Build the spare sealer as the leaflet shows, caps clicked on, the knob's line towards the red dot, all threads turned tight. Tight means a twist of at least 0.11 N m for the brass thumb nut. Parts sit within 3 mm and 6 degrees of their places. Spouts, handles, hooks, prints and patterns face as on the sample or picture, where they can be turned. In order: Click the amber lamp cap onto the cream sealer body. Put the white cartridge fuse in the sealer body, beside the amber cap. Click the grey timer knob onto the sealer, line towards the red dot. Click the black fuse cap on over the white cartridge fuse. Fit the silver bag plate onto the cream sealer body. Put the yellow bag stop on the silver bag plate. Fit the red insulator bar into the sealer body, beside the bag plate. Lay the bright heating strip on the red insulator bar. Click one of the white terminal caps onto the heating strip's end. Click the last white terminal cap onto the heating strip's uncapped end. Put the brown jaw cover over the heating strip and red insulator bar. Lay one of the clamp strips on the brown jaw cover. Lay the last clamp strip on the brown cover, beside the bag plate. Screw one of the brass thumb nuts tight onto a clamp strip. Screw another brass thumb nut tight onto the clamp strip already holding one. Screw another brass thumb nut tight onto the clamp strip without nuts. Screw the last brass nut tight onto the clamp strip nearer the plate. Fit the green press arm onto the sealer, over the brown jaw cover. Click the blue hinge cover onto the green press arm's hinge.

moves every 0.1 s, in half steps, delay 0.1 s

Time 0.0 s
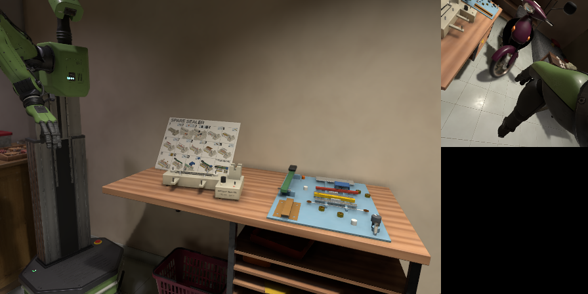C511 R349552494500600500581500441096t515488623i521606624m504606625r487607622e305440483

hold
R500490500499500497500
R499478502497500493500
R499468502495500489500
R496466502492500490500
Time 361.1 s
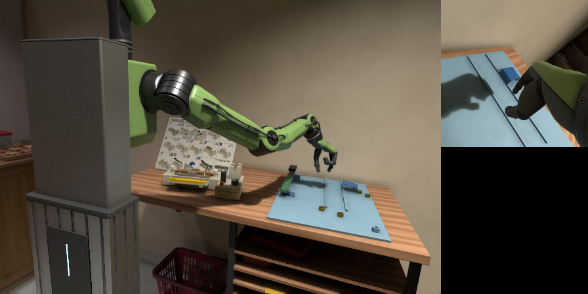C511 R621577529501600497600499508018t515523624i515570625m506543574r490540566e541541477

B570496444
B566497446
B561497451
B555498456
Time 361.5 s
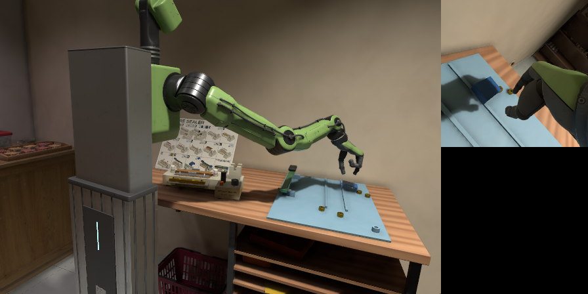C511 R645578523501600497600499492018t515523624i515570625m506543574r490540566e557541484

B548498461
B539498468
B529499476
R497498498 B518499486
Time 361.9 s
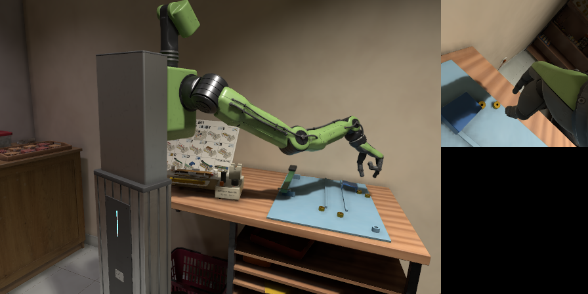C511 R660578515500600497598499481018t515523624i515570625m506543574r490540566e569541487

R496496502 B508499494
hold
hold
hold
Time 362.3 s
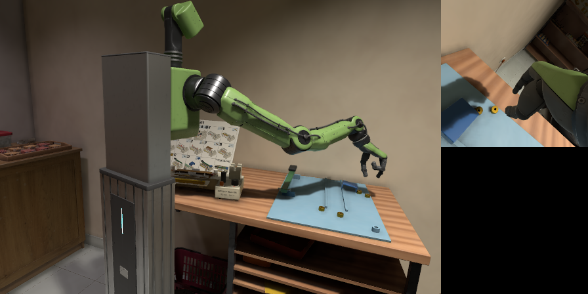C511 R662577515500600497598499480018t515523624i515570625m506543574r490540566e572541488

hold
hold
hold
hold
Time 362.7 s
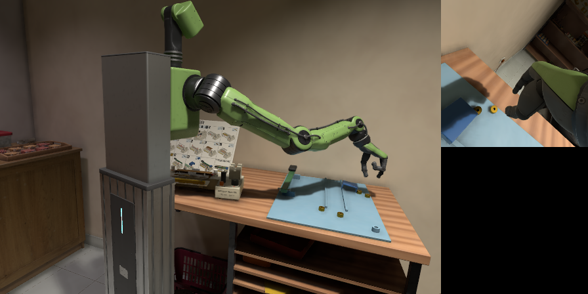C511 R662577515500600497598499480018t515523624i515570625m506543574r490540566e572541488

hold
hold
R501516503500500500500 B500500500
R499532504500498500500
R498546506
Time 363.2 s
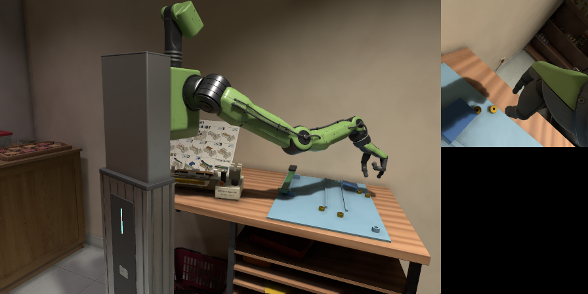C511 R662578515500600497598499480018t515523624i515570625m506543574r490540566e572541488

R500550507502496501500
R500552507
R499552504503498499500
R498548503503498499500
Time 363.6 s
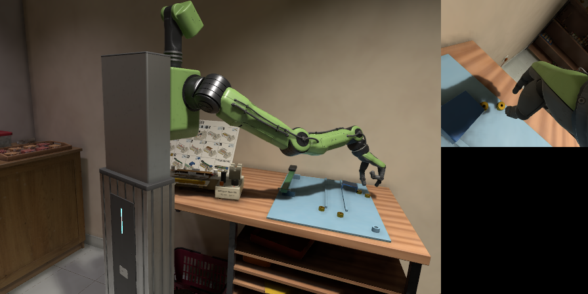C511 R662588516500600498598500482018t515523624i515570625m506543574r490540566e571543489

R499540502
R499530502
R500522500
R500512500500500500500
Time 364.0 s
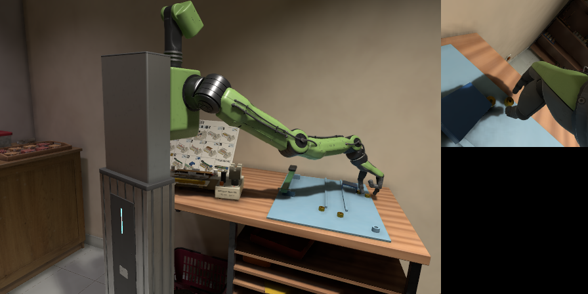C511 R662597516500600499599500483018t515523624i515570625m506543574r490540566e570544490

hold
hold
Rt500504500i500497500
Rt500505500i500496500
R500500500500500500500
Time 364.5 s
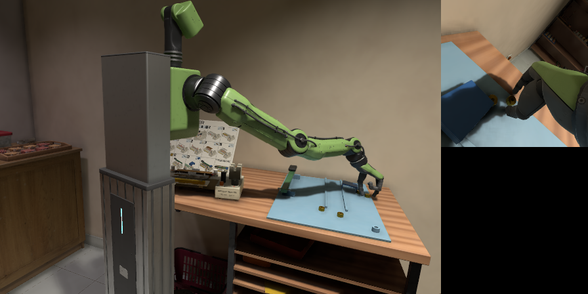C511 R662599516500600500599500483016t515525624i515569625m506543574r490540566e570544490

Rt500504500i500496500
Rt500504500i500496500
Rt500504500i500496500
Rt500504500i500496500
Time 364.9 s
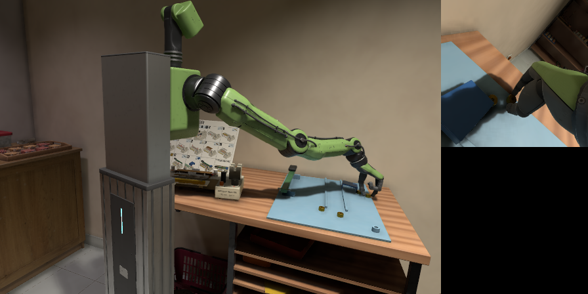C511 R662599516500600500599500484009t515530624i516565625m506543574r490540566e570544490

Rt500501500i500498500
Rt500505498i500494498m500500498r500500498
Rt501506498m500500497r500500497
Rt500508498i501492498m500500497r500500497
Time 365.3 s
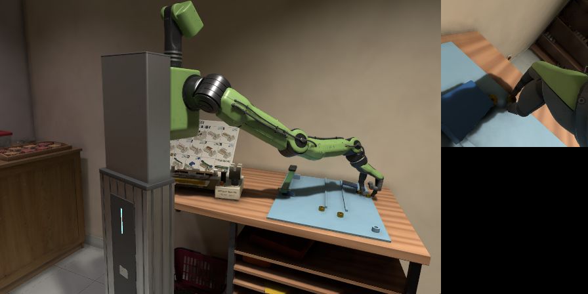C511 R662599516500600500599500484007t515531624i515563625m506543573r490540565e570544490

Rm500500497r500500497
Rm500500497r500500497
Rt501508498m500500497r500500497
Rm500500497r500500497
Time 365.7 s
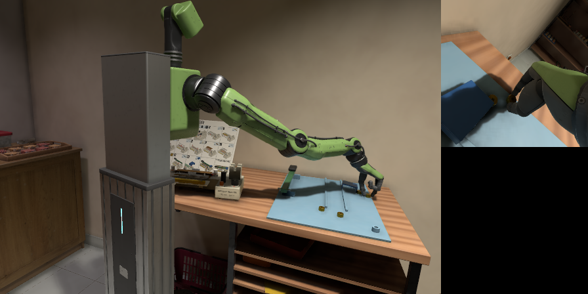C511 R662599516500600500599500484007t515531624i515563625m506544569r490540561e570544490

hold
R500492500m500500497r500501498e498494499
R500480500e498482499
R500466500e498468499
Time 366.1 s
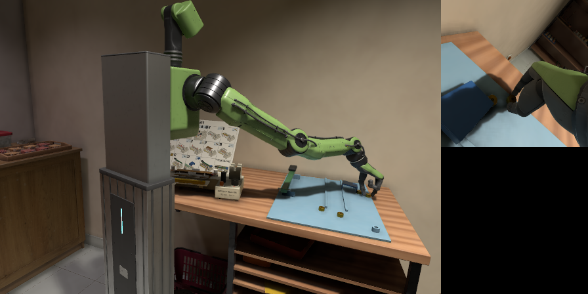C511 R662598516500600500599500483007t515531624i515563625m506544566r490541559e570543490

R500454500m500501499r500501499e499460497
R499446502e499458497
R499450502e499458497
R498456499e498458499
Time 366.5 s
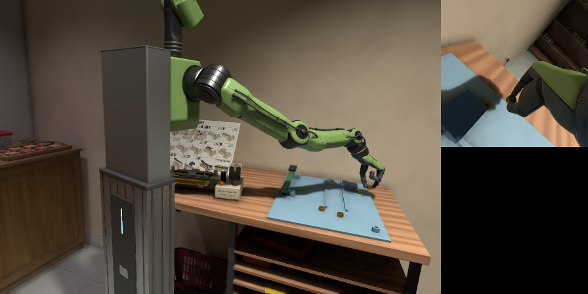C511 R662588517500600500599500483007t515531624i515563625m506545564r490542557e570536490

R498456499e498456499
R500454500e500456500
R500456500e500458500
R498458499e500460500
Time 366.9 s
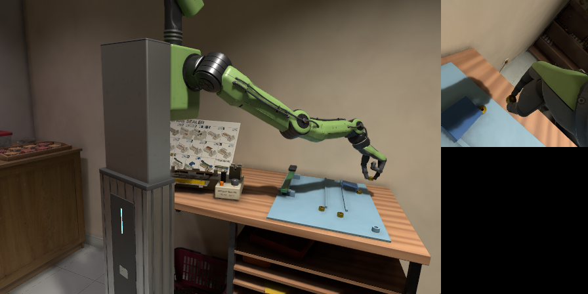C511 R662579516500600500599500483007t515531624i515563625m506545564r490542557e570527490

R500456500e498458499
R500458500e500458500
R500460500e500458500
R498458499e498460499
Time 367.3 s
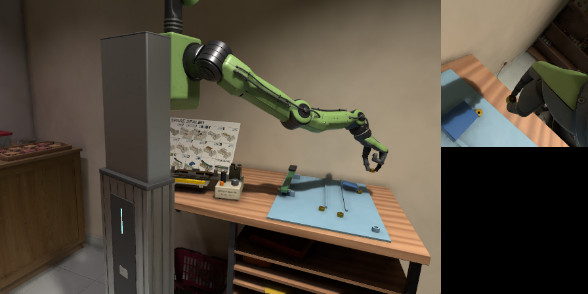C511 R662570516500600499599500483007t515531624i515563625m506545564r490542557e570518490

R499460502e498458499
R500468500e499458502
R500482500e499472502
Re498488499
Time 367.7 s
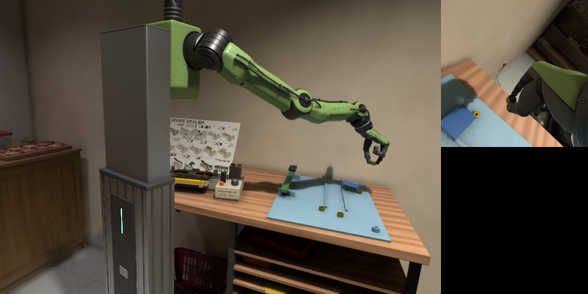C511 R662563516500600500599500483007t515531624i515563625m506545564r490542557e570509490

hold
hold
hold
hold
R489496488502510501500
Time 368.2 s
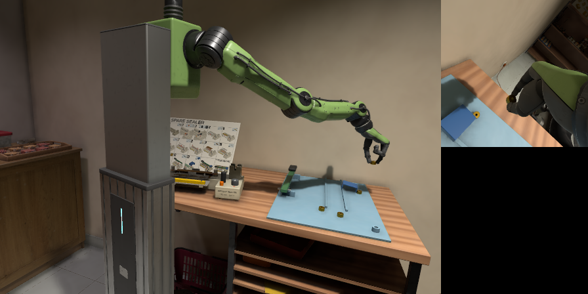C511 R662563516500600500599500484007t515531624i515563625m506545564r490542557e570508490

R477496473501522503500
R462498456502534504500
R451496447503544502500
R443496441502550501500
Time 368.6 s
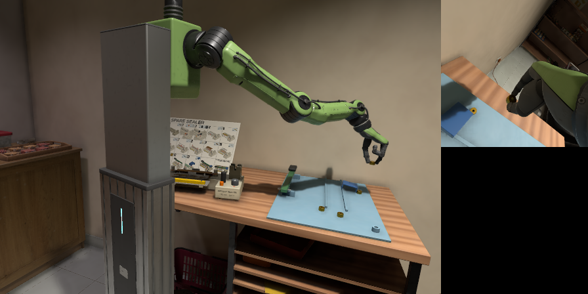C511 R658562512498600501595502470007t515531624i515563625m506545564r490542557e568513485

R440496439500552500500
R435496438498552499500
R434496440498552496500
R433496442496552495500
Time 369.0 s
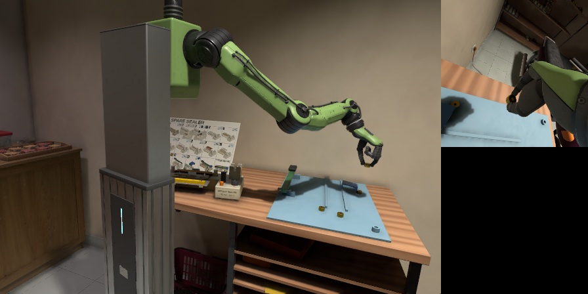C511 R646562499500600502579502438007t515531624i515563625m506545564r490542557e564520473

R435496443496552495500
R440498446494550494500
R445498452494544494500
R453498462493536496500
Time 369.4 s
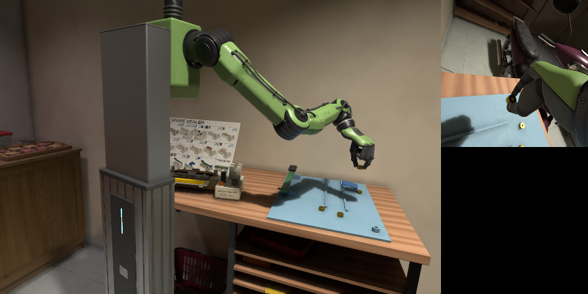C511 R633561488505600499551497414007t515531624i515563625m506545564r490542557e560523464

R465498472495526497500
R481498485497514498500
Rt503508498r500501500
R498500499
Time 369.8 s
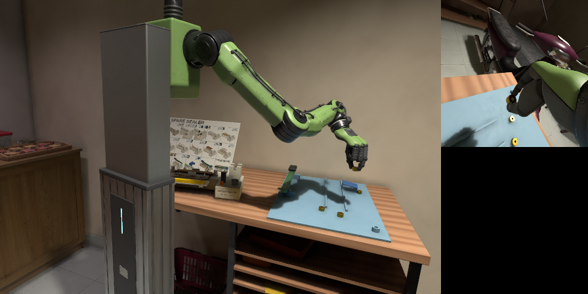C511 R626561482507600494534492406007t515531624i515563625m506545564r490542557e558524460

hold
Rt500508498
hold
hold
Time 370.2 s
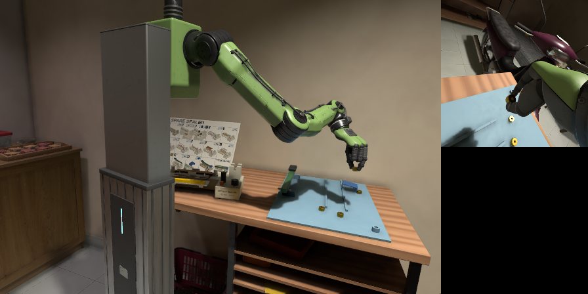C511 R625561482507600494534492406007t517531624i515563625m506545564r490543557e558524460

R499500502
hold
hold
hold
B497500501
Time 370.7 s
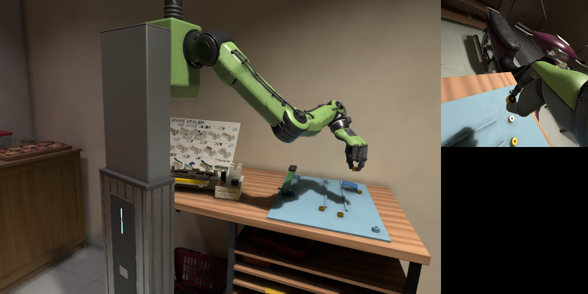C511 R625561482507600494534492406007t516531624i515563625m506545564r490543557e558524460

B490500504
B479500509
B467500514
B456499519
